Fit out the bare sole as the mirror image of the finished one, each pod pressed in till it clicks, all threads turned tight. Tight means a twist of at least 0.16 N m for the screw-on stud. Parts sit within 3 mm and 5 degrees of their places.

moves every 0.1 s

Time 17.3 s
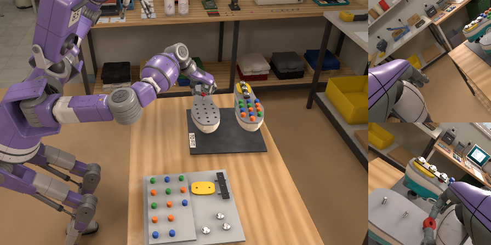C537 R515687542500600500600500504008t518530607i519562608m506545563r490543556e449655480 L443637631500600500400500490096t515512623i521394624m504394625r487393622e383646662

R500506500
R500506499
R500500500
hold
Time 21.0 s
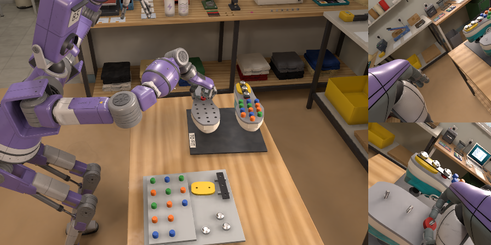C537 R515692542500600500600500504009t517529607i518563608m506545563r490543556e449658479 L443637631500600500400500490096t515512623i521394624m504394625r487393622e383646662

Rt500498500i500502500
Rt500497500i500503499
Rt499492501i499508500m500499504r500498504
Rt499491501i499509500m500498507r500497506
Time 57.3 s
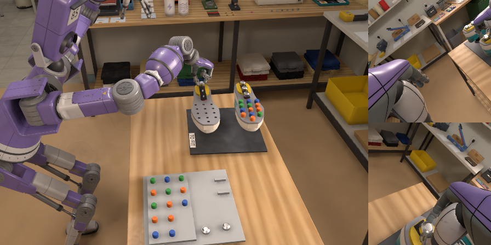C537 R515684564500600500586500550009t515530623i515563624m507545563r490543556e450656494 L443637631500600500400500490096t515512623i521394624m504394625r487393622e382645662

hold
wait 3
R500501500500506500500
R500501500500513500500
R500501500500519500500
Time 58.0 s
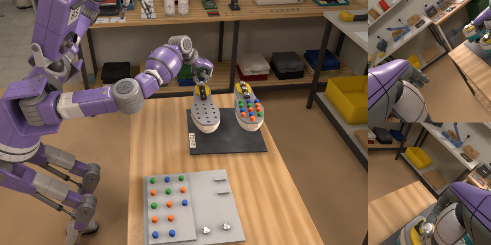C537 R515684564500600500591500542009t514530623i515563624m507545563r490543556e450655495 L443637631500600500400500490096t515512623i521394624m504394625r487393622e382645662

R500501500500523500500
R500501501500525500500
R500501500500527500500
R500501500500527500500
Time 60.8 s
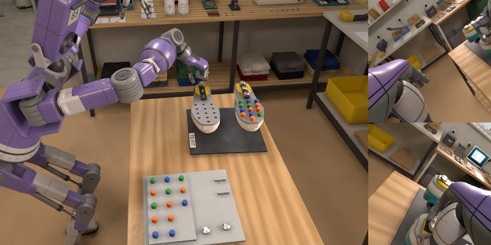C537 R511684567501600500600499501016t517526624i516571626m507543570r490541562e449650504 L443637631500600500400500490096t515512623i521394624m504394625r487393622e382645662

R500500476500495500500m500500502
R499501475500498501500i499496499m500500502
R512500485500499501500i499493499r500500501
R526499498i500495499
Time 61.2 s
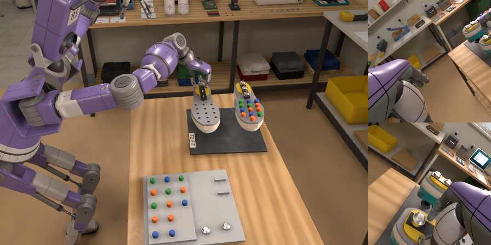C537 R515684559500600500600500504016t516525625i515569625m507543572r490540564e450652495 L443637631500600500400500491096t515512623i521394624m504394625r487393622e382645662

R518500511i500498500m499500501r500500501
R501500519i500501500m499500502r500500501
R498499523
R500500524
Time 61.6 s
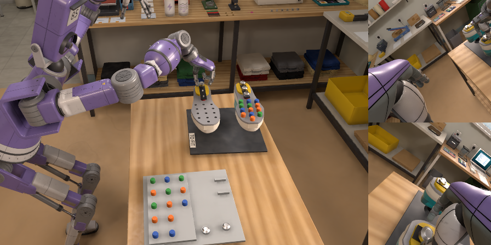C537 R517685566499600500600501504023t510518625i515569625m506543574r490540565e449652505 L443637631500600500400500491096t515512623i521394624m504394625r487393622e382645662

R488500517t508507499e498497504
R475500504t505508498e502495483
R483499488t501502499
R498500480t499499500r500500501
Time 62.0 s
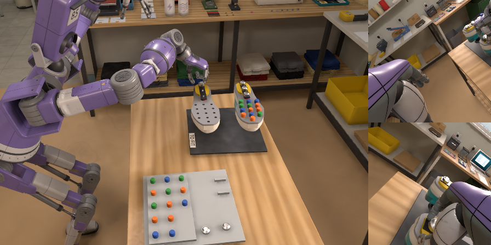C537 R511684567500600500600500504017t517526624i516572626m506543574r490540565e449651502 L443637631500600500400500490096t515512623i521394624m504394625r487393622e382645662

R501501478t498498501
R500501475i499495500
R512500484
R526499498i500494500
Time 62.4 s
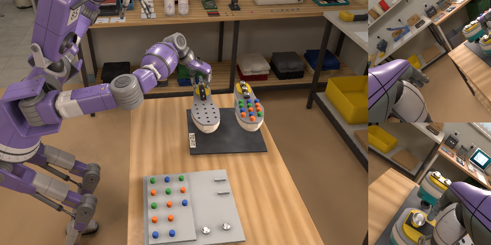C537 R515684559500600500600500504017t515524625i515569626m506543574r490540566e450652495 L443637631500600500400500491096t515512623i521394624m504394625r487393622e382645662

R517500512i500499500
R502501520
R498500523
R499500524t507503500
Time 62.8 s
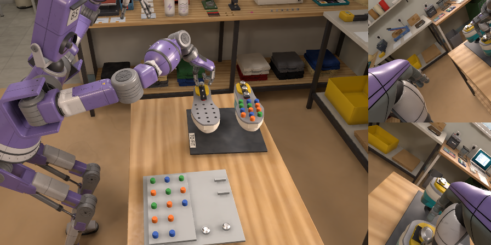C537 R517685567499600500600501504023t510518625i515569626m506543574r490540566e449652505 L443637631500600500400500491096t515512623i521394624m504394625r487393622e382645662

R488500516t508507500e499497505
R475500503t505507499e502497481
R483499489t500502500e503499476
R498500480t499500500e502500478
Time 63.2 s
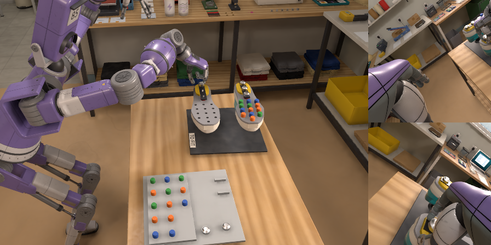C537 R511684567501600500600499504017t516525624i516572626m506543574r490540566e449651502 L443637631500600500400500490096t515512623i521394624m504394625r487393622e382645662

R501501477
R500501475t499499500i499496499
R512500485i499493499
R526500498i500495499
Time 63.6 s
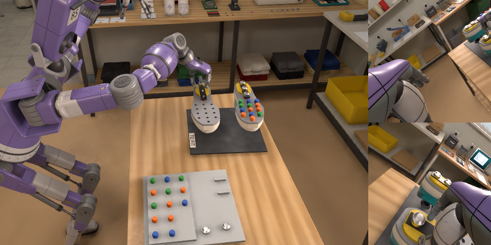C537 R515684559500600500600500504017t515525625i515569626m506543574r490540566e450651495 L443637631500600500400500491096t515512623i521394624m504394625r487393622e382645662

R518501512i500498500
R502500520i500501500
R498499523i500501500
R500499524t507503500
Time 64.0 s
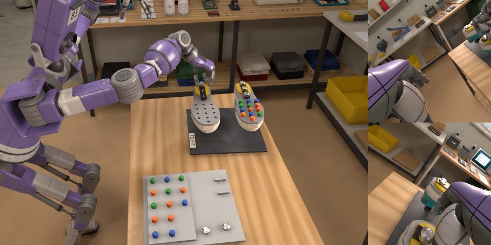C537 R517685567499600500600501504023t510518625i515569625m506543574r490540566e449652505 L443637631500600500400500491096t515512623i521394624m504394625r487393622e382645662

R488500516t508507500
R475500503t505507499e502497481
R482500489t501502500e503497475
R497500480t499500500e502499477
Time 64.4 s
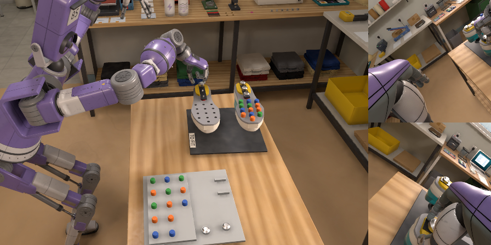C537 R511684567501600500600499505017t517525624i516572626m506543574r490540566e449651502 L443637631500600500400500490096t515512623i521394624m504394625r487393622e382645662

R501501477t498499500
R500501475i499495499
R512500485
R526499498i500494499
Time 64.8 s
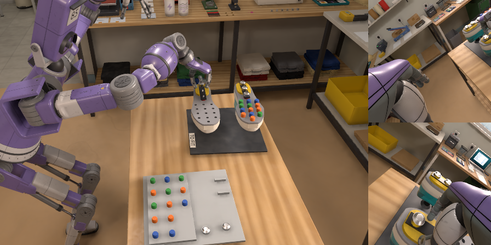C537 R515684559500600500600500504017t515525624i515569625m506543574r490540566e450651495 L443637631500600500400500491096t515512623i521394624m504394625r487393622e382645662

R518501512i500499500
R502501520
R498500523
R500500524t507503500
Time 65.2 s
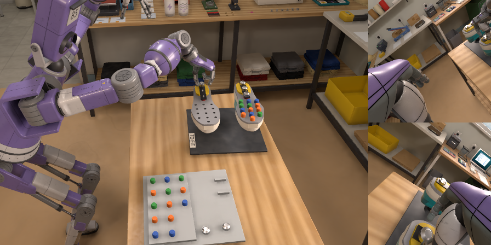C537 R517684567499600500600501504023t510518625i515569625m506543574r490540566e449651505 L443637631500600500400500491096t515512623i521394624m504394625r487393622e382645662

R488500516t508507500
R475500503t506507499e502497481
R483500489t501501500e503497476
R497500480t499499500
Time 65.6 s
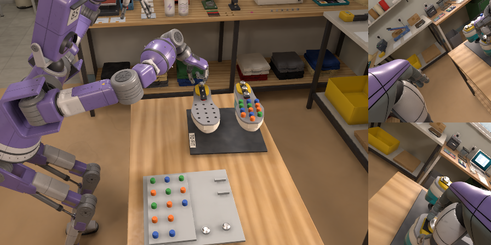C537 R511684567501600500600499504017t517525624i516571626m506543574r490540566e449651502 L443637631500600500400500490096t515512623i521394624m504394625r487393622e382645662

R501501478
R500501476t498499500
R512500484t499500500i499493499
R525499497i499494499
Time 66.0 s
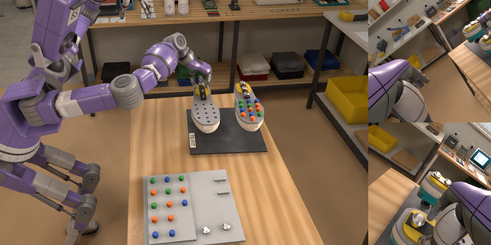C537 R515684559500600500600500504017t515524624i515569625m506543574r490540566e450652495 L443637631500600500400500491096t515512623i521394624m504394625r487393622e382645662

R517501512i500499500
R502501520
R499499523
R500499524t507502500
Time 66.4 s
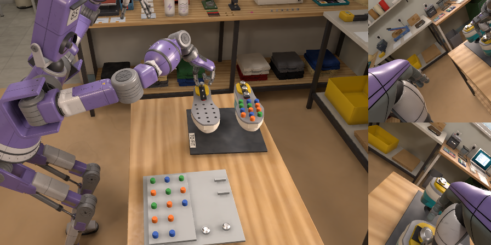C537 R518685566499600500600501504024t510518625i515569625m506543574r490540566e449652505 L443637631500600500400500491096t515512623i521394624m504394625r487393622e382645662

R488500517t508507500e498496505
R475500503t505508499
R482500488t500502500
R497500480
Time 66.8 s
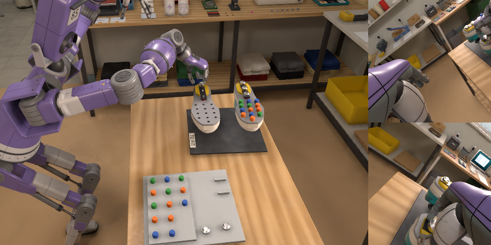C537 R511684567501600500600499505017t516525624i516572626m506543574r490540566e449651502 L443637631500600500400500490096t515512623i521394624m504394625r487393622e382645662

R501501478t498499500
R497501475
R495501484i499493499
R497500494i499493499
